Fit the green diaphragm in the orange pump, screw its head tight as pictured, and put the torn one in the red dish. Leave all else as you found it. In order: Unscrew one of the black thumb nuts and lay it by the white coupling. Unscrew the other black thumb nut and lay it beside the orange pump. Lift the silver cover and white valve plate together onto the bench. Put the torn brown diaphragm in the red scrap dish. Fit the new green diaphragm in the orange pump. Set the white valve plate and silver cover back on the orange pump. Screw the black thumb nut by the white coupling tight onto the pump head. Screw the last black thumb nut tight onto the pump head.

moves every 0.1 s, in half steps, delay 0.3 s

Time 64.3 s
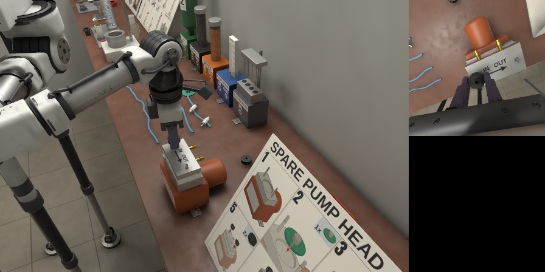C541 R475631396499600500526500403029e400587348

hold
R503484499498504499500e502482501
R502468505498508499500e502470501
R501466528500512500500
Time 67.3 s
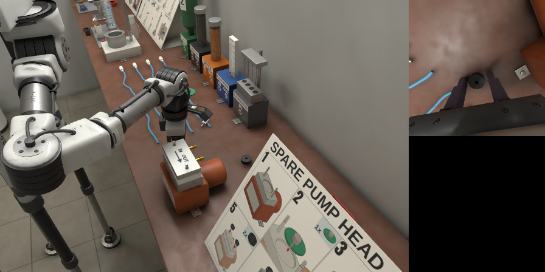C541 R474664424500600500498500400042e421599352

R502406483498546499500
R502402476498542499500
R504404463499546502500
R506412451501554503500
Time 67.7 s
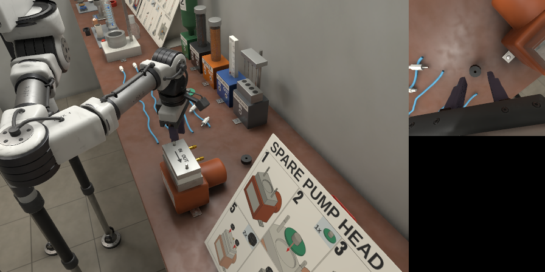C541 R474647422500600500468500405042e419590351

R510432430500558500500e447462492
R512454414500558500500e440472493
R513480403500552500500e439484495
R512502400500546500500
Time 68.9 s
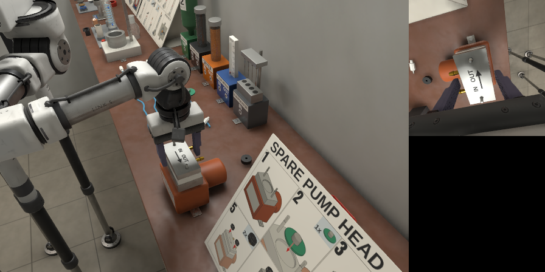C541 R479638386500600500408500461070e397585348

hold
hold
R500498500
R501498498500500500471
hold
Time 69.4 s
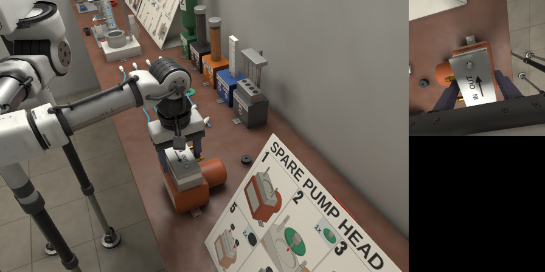C541 R479640386500600500408500461070e397587348

hold
hold
hold
hold
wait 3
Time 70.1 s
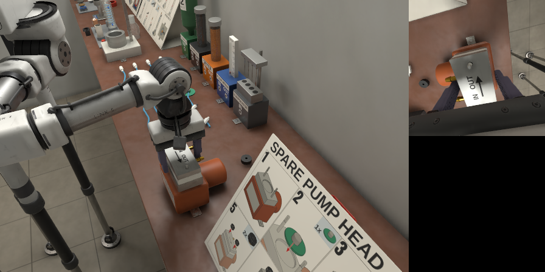C541 R479640385500600500408500461070e397587348

hold
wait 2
R500482500e500484500
R500464500e502474501
R500452500e504472502
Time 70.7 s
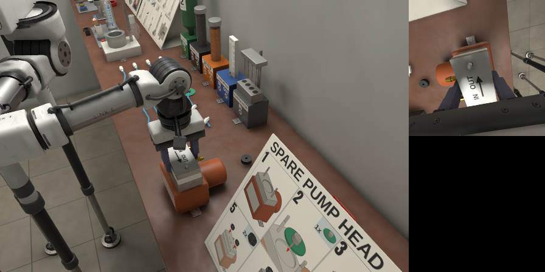C541 R479640385500600500408500461056e397587348

R500446500e501472503
R500442500
R501446503
R510456524
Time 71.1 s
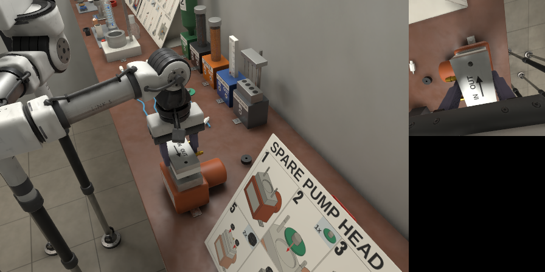C541 R479633385500600500408500461056e397581348

R521470545
R534484572e566476508
R541498590e586480514
R541514597e593490518
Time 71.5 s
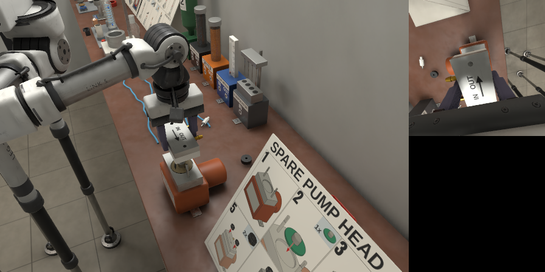C541 R480622389500600500408500461056e402577349

R541532594e591502521
R535554580e579514522
R529574565e568530521
R520590547e550544513
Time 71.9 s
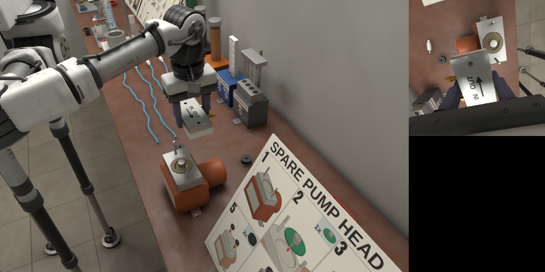C541 R489624408500600500408500461056e422574353

R514600533e537548511
R509600521e524552506
R507590517e520550506
R505570512e515534506
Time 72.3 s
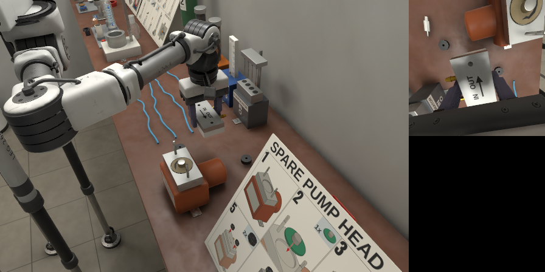C541 R495642421500600500408500461056e434582356

R502552505
R500536500
R499528502
R500516500
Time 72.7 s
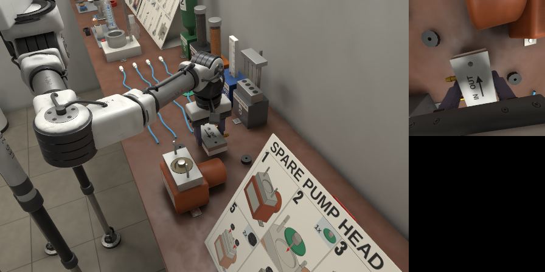C541 R496660425500600500408500461056e437591357

hold
hold
R500498500
hold
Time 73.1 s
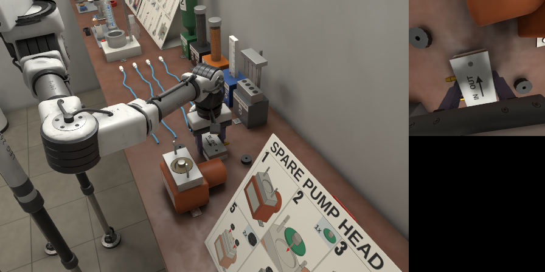C541 R496665425500600500408500461056e437593358

hold
hold
R500500500500500500514
hold
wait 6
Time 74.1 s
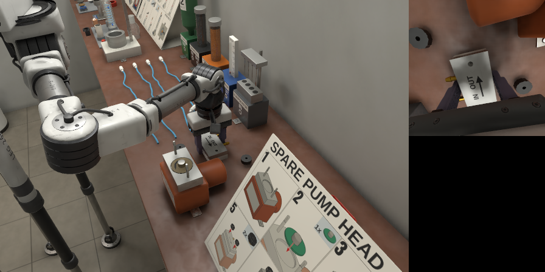C541 R496665425500600500408500461070e437593358

R500482500
R498462499500498500500
R492436494499490497500
R485416490499478493460
R472408480499466488460e449450482
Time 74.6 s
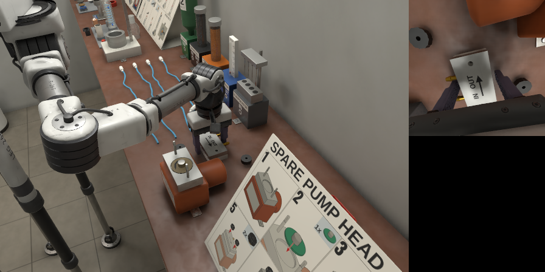C541 R496663425500600500408500461070e437592357

R461408475500456487460e426452474
R452410470498454487461e417460476
R450414467496454486500e411468480
R447424458493448483500
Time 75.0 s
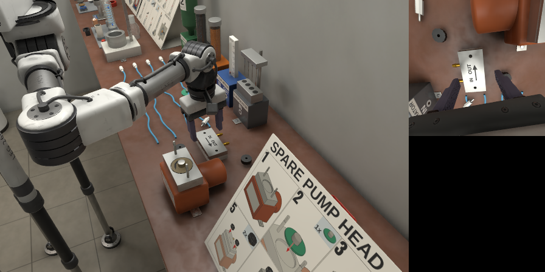C541 R492645422507600500418506443060e426582353

R448434445492440480500
R457460427487430477500
R470488412482426474500e361558501
R485508406482436479500e380562509
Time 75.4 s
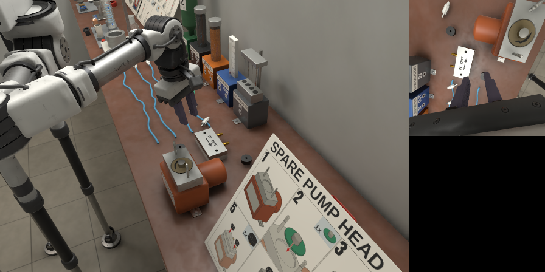C541 R481626413519598501446511416029e403579348

R498512410484450483500e413560515
R505512430488466489500e444540511
R505510453492480494500
R503504477
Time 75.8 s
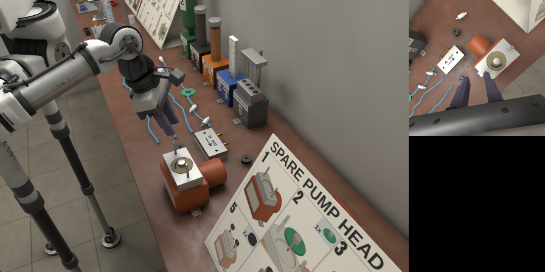C541 R475624394534594502494505400029e377592349

R502502492
hold
hold
R502518501
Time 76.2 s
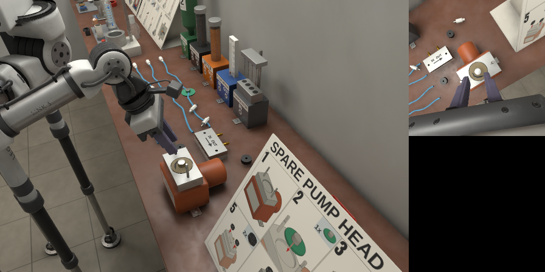C541 R476625385538592503507500400029e373595350

R506536501
R509548500
R511552501
R512544502
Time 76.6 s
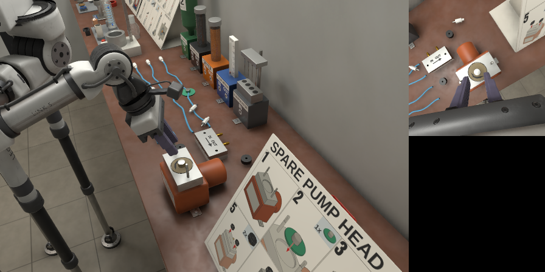C541 R476628385538592503506500400029e373598351

R513532500
R507518499
hold
hold
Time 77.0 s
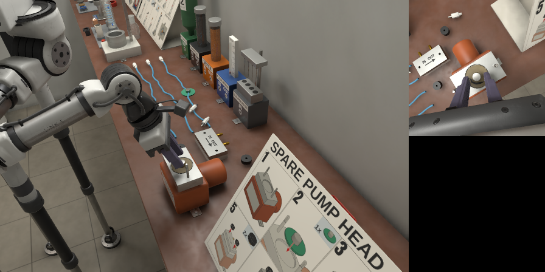C541 R479638386538592503507500400029e375603351

R500500500500500500481
hold
hold
hold
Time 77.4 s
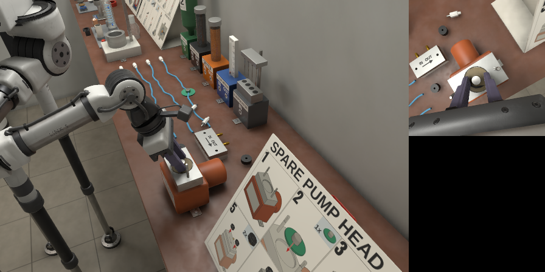C541 R480640385538592502506500400029e375604351

hold
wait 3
R500480500e504482497
R500458500e503470495
R502432501e511462492
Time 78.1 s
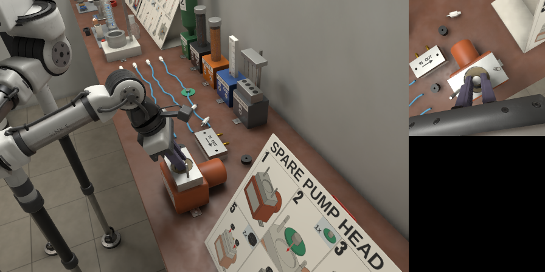C541 R480640385538592503506500400016e375604351

R508416502500502500500e525452491
R541432508502518505500e568438484
R578460515502534508500e612432485
R600484517502544508500
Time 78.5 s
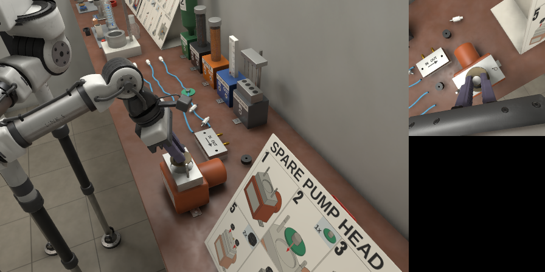C541 R480629385538592502506500400016e378595349

R603496514502548508500
R605500511501550507500
R606504504499552506500e625464526
R605516490498556504500e610472531
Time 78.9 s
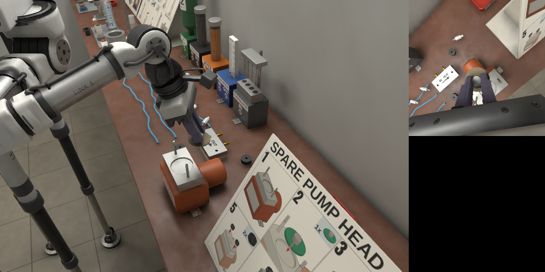C541 R497621389532595495480502402016e405583348

R599528476496560503500
R593540466496558500500
R590548459496552500500
R585554455494544499500
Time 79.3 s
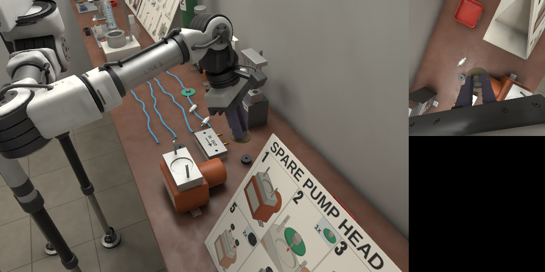C541 R520623389524596484443500418016e430577355

R583556454495538497500e573524541
R581558450494536494500e570524544
R577560448493534496500e569530550
R575560449493534496500e567534558
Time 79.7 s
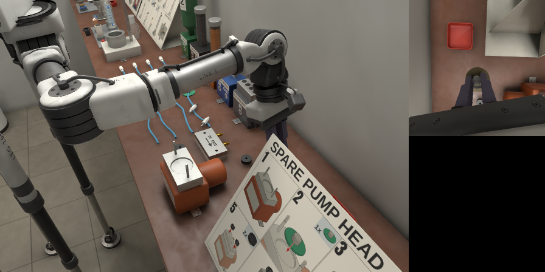C541 R539633381515595474417498444016e448582364

R568556453492536494500e563532561
R552540462492530494500
R532526474495520497500
R515518485496510498500
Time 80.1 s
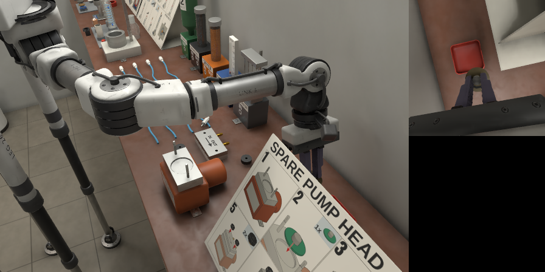C541 R557647370509593466404499472016e463588377

hold
R499502497
hold
R499504497
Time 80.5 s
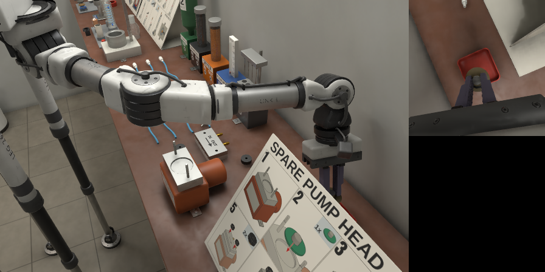C541 R562650366507592462402500481016e468590383

R498516490
R499530481
R499540481
R499542488
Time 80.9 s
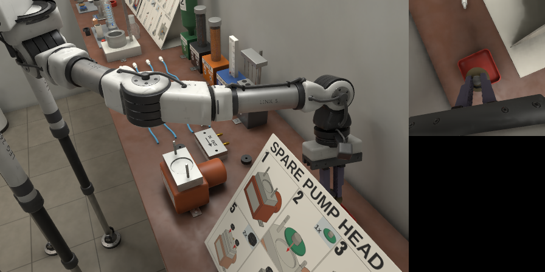C541 R562651366507592462402500481016e467591383

R500540496
R501534498
R500520500
hold
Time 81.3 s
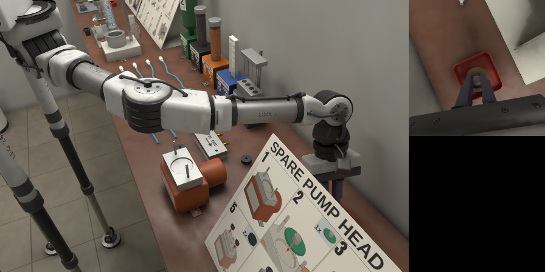C541 R562659362507592462402500481016e468596383

R500500500
hold
R500500500500500500513
hold
hold
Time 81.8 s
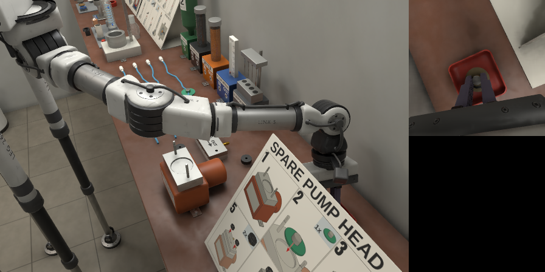C541 R562663362507592462402500481016e468598384

hold
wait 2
R500482500
R496460503500498500500
R478444516504490502500e473462465
